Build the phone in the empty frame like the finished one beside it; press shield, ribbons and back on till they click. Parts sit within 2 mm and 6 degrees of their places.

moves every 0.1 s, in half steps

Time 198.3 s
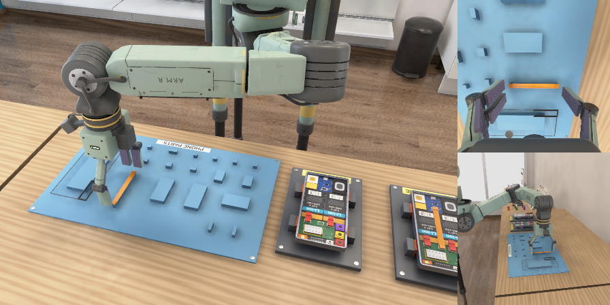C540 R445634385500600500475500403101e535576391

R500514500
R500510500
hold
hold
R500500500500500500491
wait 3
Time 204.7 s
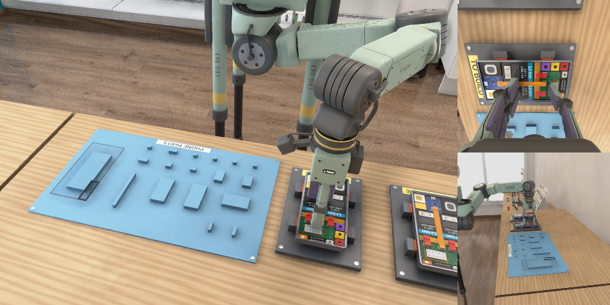C540 R539628364500600500474500403055e594580435

R495500485
R498504490
R499506496
R500506500
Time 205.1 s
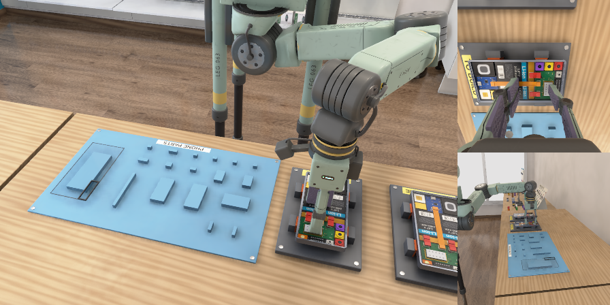C540 R538629362500600500474500403055e593580433

R500506500
hold
hold
hold
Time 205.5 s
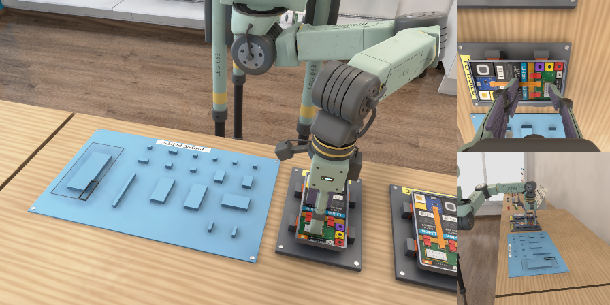C540 R539629362500600500474500403055e594581433

R500508500
R500512500
R500516500
R500522500
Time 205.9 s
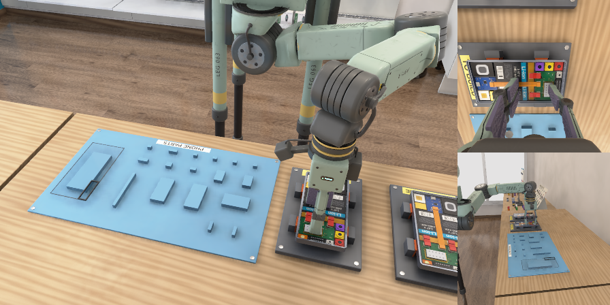C540 R538629362500600499474499403055e594581433

R500526500
R500530500
R500534500
R500538500
R500540500
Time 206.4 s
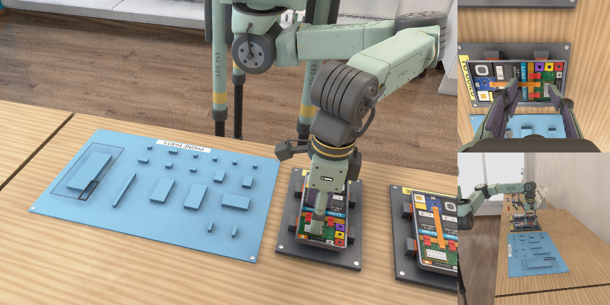C540 R538629362501600499474499403056e594581433

R500538500
R500530500
R500520500
R500510500
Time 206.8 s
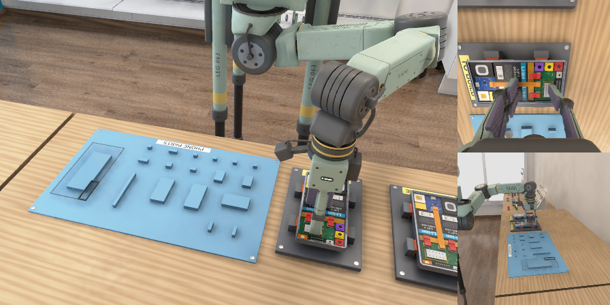C540 R538629362500600499474499403055e594581433

R500502500
R500502500
R500502500
hold
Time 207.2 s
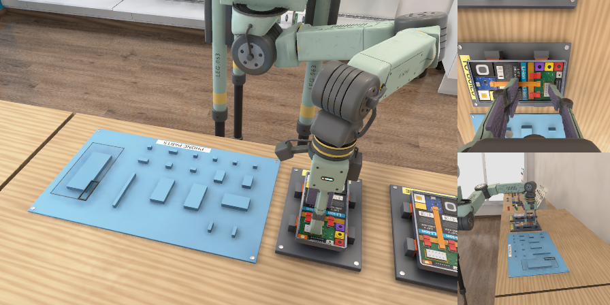C540 R539629362500600499474500403055e594581433

hold
R498492500
R493482504
R472474512500506500500
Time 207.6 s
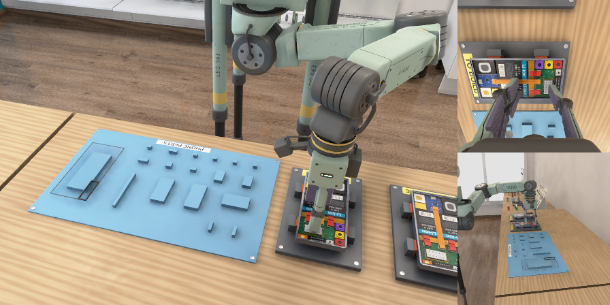C540 R537627363500600500474500403055e593580433

R445476522500512500533
R416486530500524500500
R400496538500534500500
R394500541500540500500
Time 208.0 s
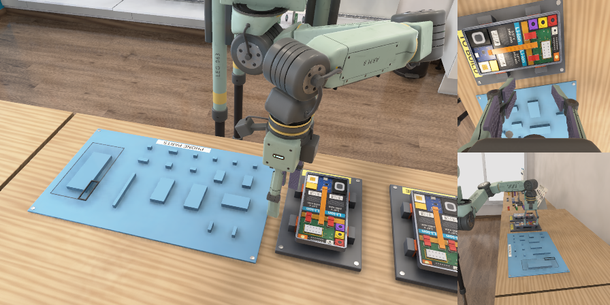C540 R519624369500600499456500410071e589577427

R390500542500544502500
R392500541502546502500
R390502542502550502500
R392502541500552500500
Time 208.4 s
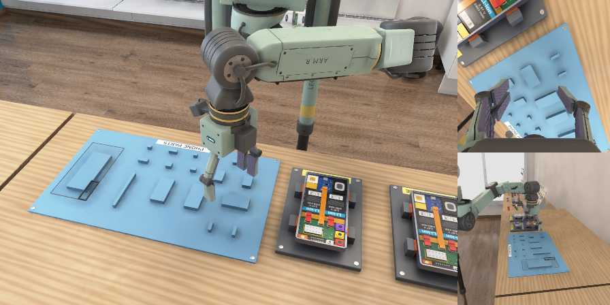C540 R496624378500600500428500431088e580577416

R390500542500554500500
R392500541500554502500
R394500541500554502500
R392500541500554502500
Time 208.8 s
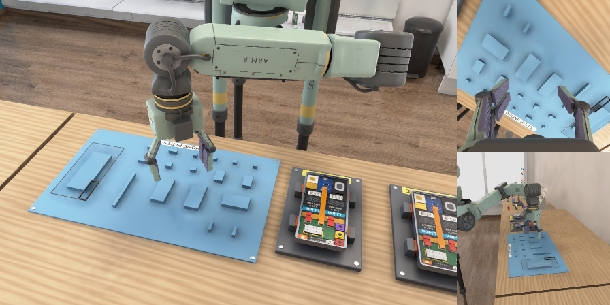C540 R474624386500600500407500464088e564576403

R390500542500552500500
R390500542500550500500
R390500542500548502500e394494465
R394500541500544502500
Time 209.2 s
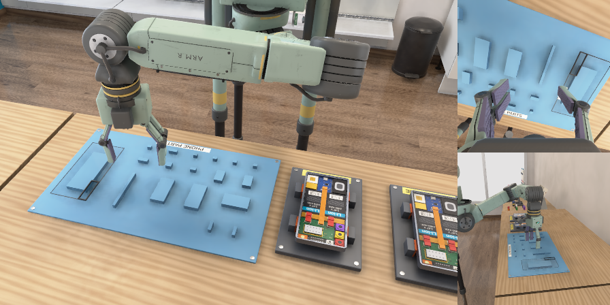C540 R450624395500600500400500500088e543575393

R392502541500542502500
R396504538500536502500
R409508536500528502500
R436524526500518502500
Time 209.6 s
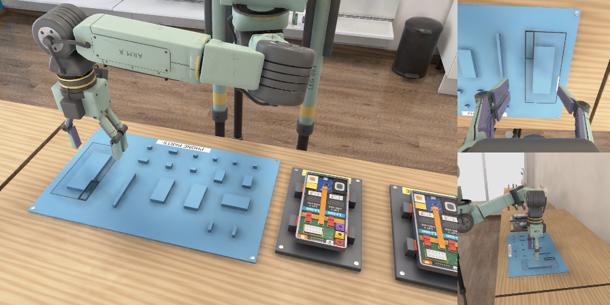C540 R430625403500600500403500524088e520576389

R466536513
R486534503
R496522501
R500512500
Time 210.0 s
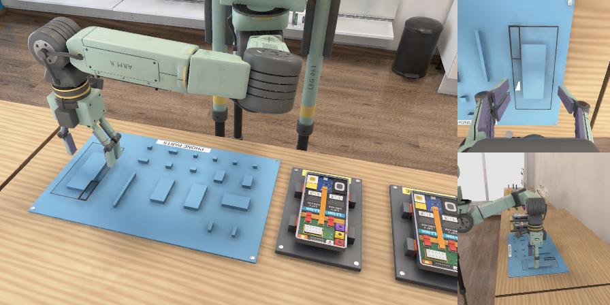C540 R427631404500600500403500525088e516579388

R502506500500500500500
hold
hold
hold
R500506498
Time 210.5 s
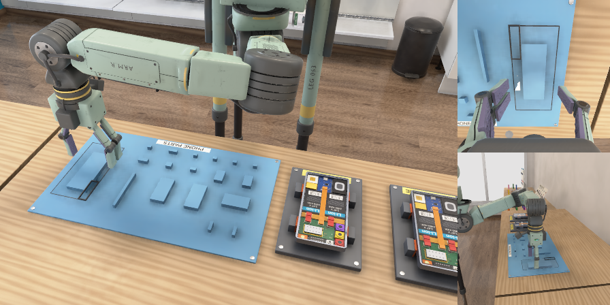C540 R427632404500600500403500525088e516579388

R502514498
R502518498
R500514500
R500508500
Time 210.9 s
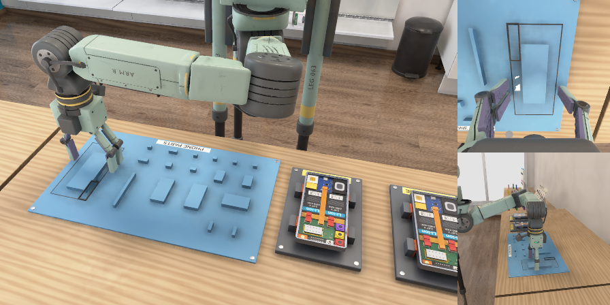C540 R427635403500600501403500525088e516580388

R500504500
hold
R500500500500500500491
hold
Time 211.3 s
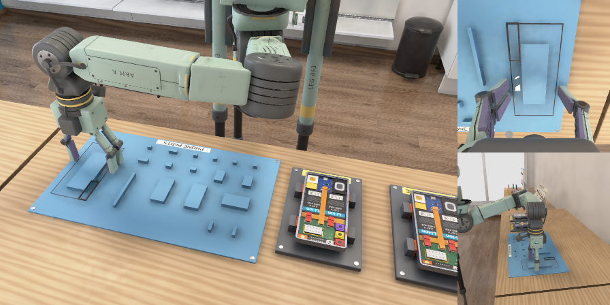C540 R427635403500600500403500525085e516581388

R500500500
hold
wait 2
R500494500
R500484500
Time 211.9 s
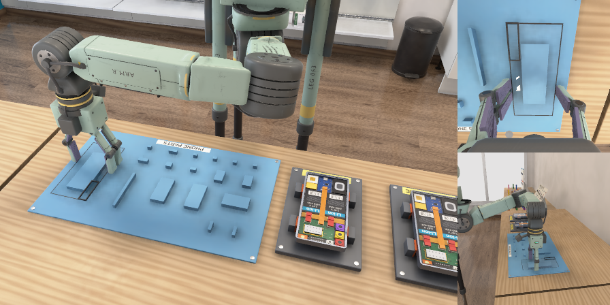C540 R427635403500600500403500525081e516580388

R506462499
R518446496
R554452486
R591468475
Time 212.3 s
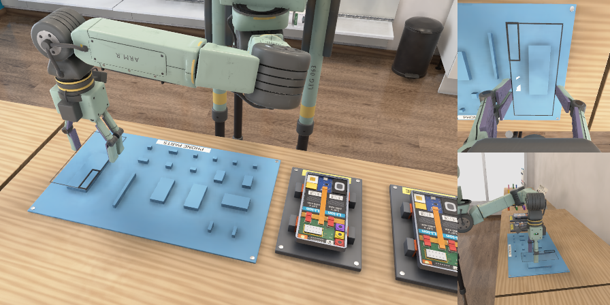C540 R432626402500600500403500525081e521577389

R616486469
R622496468
R620500468
R618502469
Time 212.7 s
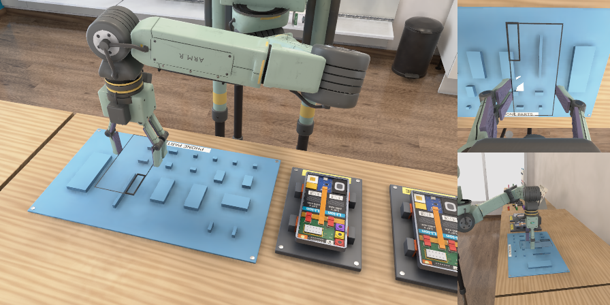C540 R457624396499600500403499525081e546579393

R620502468e613518543
R622502470e614492564
R620500470e607490571
R622500468e602502575
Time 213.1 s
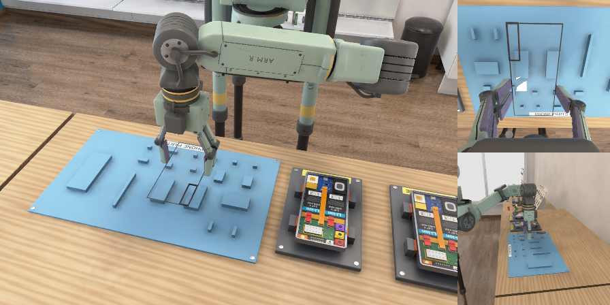C540 R482624390499600500403499525081e570580405

R620500468e589494581
R622500468e581498583
R622498468e571498583
R622500468e561492585
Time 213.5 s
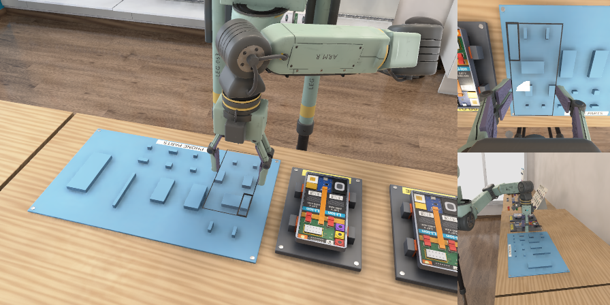C540 R507624383499600501403499525081e587581422

R620502468e551498579
R618500469e543512567
R612500470
R601502473e525504550
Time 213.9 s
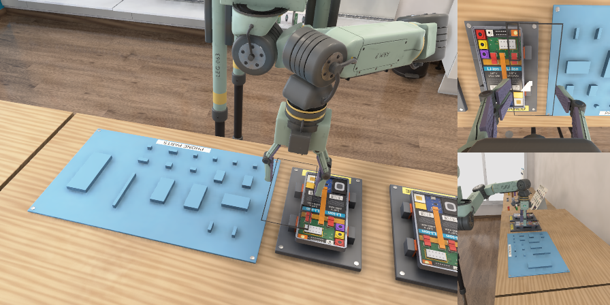C540 R532624377499600501403499525081e597583437

R579512479e515488544
R554520486e511490532
R529520492
R507516496
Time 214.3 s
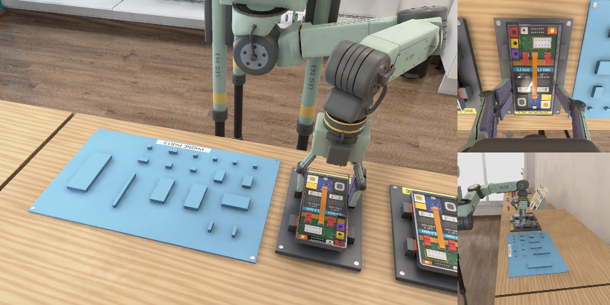C540 R545627374500600501403499525081e599582444

R500510498
R498506500
R500504500
hold
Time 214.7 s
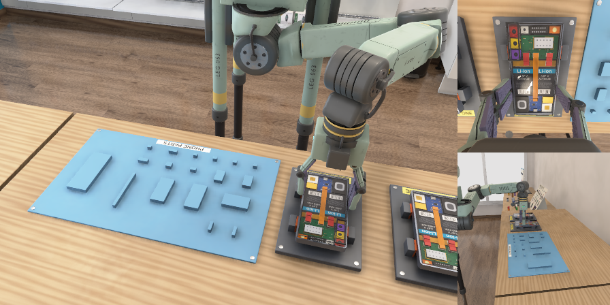C540 R545629374500600501403500525081e599583444

hold
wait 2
R498500500
R497500503500498500500
hold
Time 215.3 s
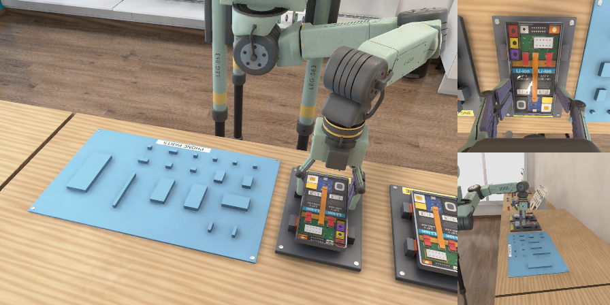C540 R544629374500600501403500524081e599583444

hold
hold
R500500500500500500505
hold
hold
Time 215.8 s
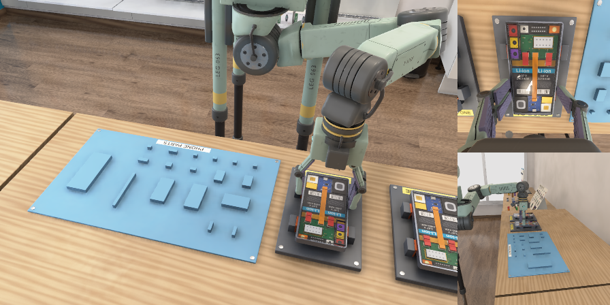C540 R544629374500600501403500524086e599583444

hold
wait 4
R500492500
R500486498500500500464
R498488492
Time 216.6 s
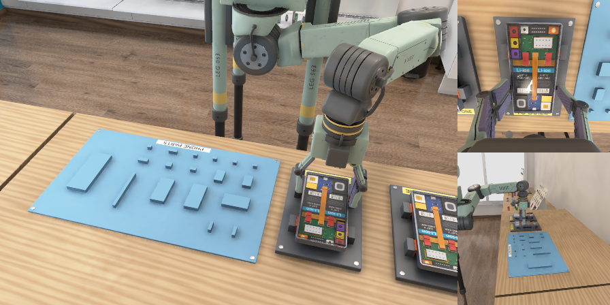C540 R544628374500600500403500524085e599582444

R497496486
R496500482500502500500
R495500478
R494500481
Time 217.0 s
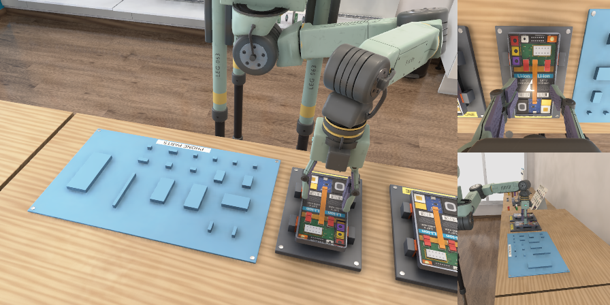C540 R544627371500600501403500525056e598582441

R497500484
R498502490
R499504496
R500506500
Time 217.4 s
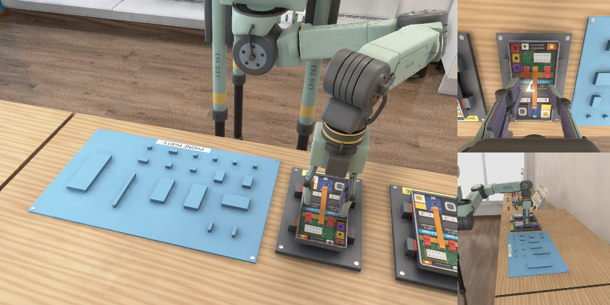C540 R543628368500600501403500525050e597582439

R500506500
R500504500
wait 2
R500508500
R500514500
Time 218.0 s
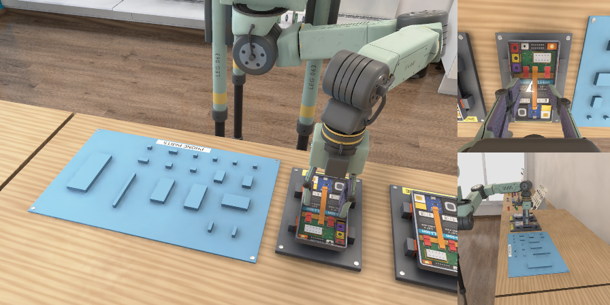C540 R543628368500600500403500525050e597582439

R500518500
R500522500
R500528500
R500532500
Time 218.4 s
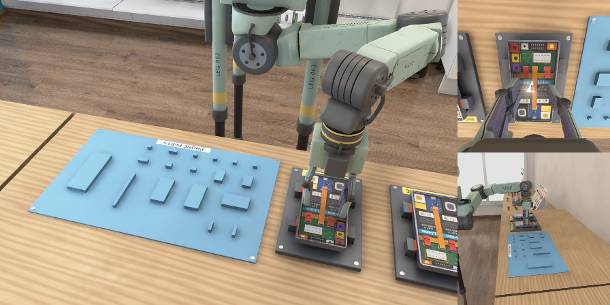C540 R543628368500600500403500525050e597582439

R500536500
R500540500
R502542500
R502538500
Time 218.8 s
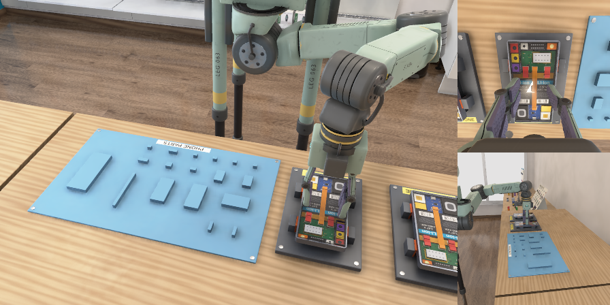C540 R543629368501600499403501525051e597583439

R502530500
R502520500
R500510500
R500502500
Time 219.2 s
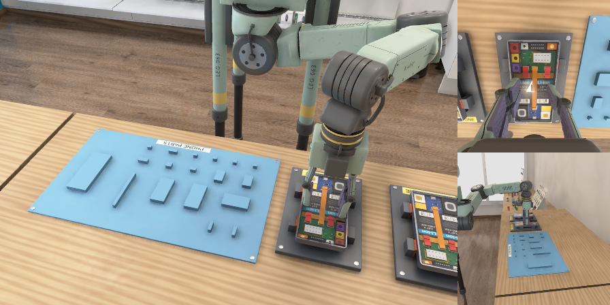C540 R543628368500600500403500525050e597583439

hold
R500502500
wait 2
R500492500
R500482500500500500540
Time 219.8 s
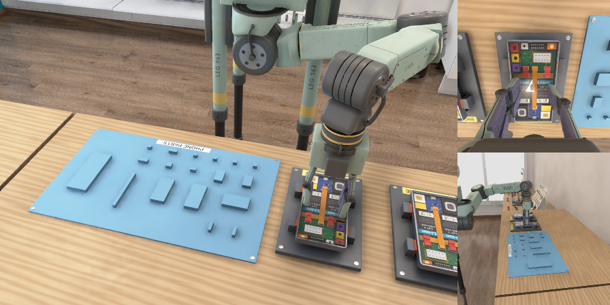C540 R543628368500600500403500525050e597582439

R500462500500500500540
R500444502500500500540
R499428513500500500540
R498420527500500500540
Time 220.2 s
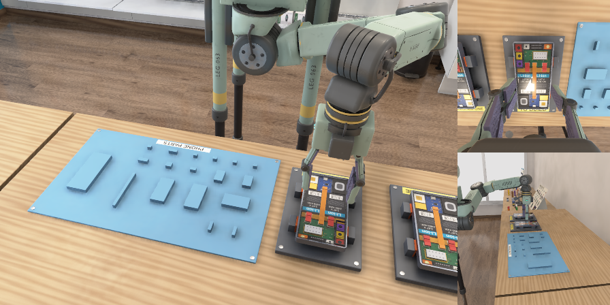C540 R543617369500600500403500525068e596577439

R496426540500500500540e496460528
R494438548500500500533
R495454544
R497466533
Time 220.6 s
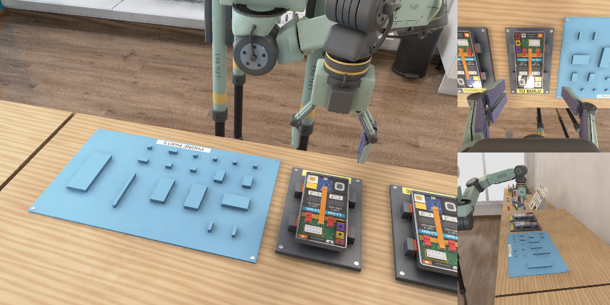C540 R542603378500600500403500525103e595571445

R496478521
R497488513
R499496506
R500498502
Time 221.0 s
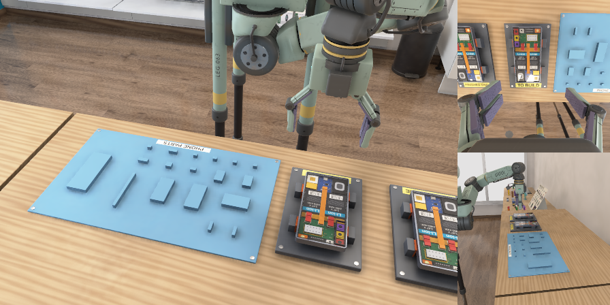C540 R541600382500600500403500525110e595569447

hold
hold
hold
hold
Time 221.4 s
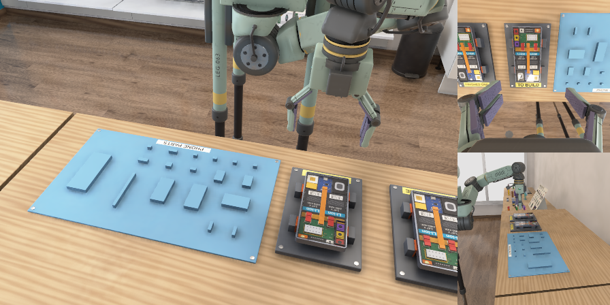C540 R541600382500600500403500525110e595569447

hold
hold
hold
hold
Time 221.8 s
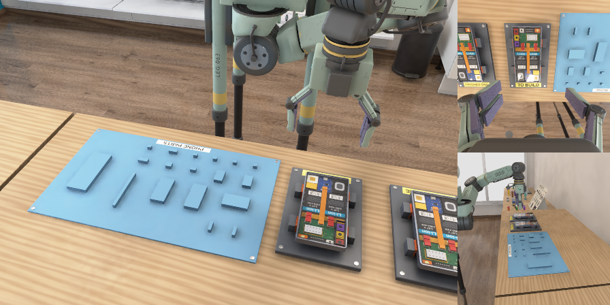C540 R541600382500600500403500525110e595569447

done
